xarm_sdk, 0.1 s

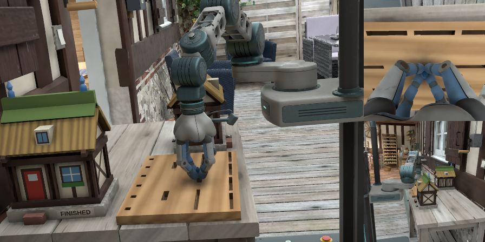R 390 392 51, 0 0 -100, 74 67 0, 6, tips 0 -12 157, 12 0 157, 0 13 157, -12 0 157. Base. Camera 337 1417 460, 8 -96 -25, -99 -5 -10
arm.set_servo_cartesian([390.1, 392.1, 50.9, 179.9, 0.2, 132.0])
arm.set_gripper_position(31)
arm.move_thumb(0.0, -12.3, 156.8)
arm.move_index(12.2, 0.0, 157.4)
arm.move_middle(0.0, 12.5, 157.0)
arm.move_ring(-12.5, 0.0, 156.7)
base.move(0.0, 0.0, 0.0)

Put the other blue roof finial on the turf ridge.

arm.set_servo_cartesian([390.1, 392.3, 58.7, 179.9, 0.2, 131.9])
arm.set_gripper_position(0)
arm.move_thumb(0.0, -3.3, 151.5)
arm.move_index(-2.7, 0.0, 148.2)
arm.move_middle(0.0, -2.2, 148.8)
arm.move_ring(1.4, 0.0, 148.5)
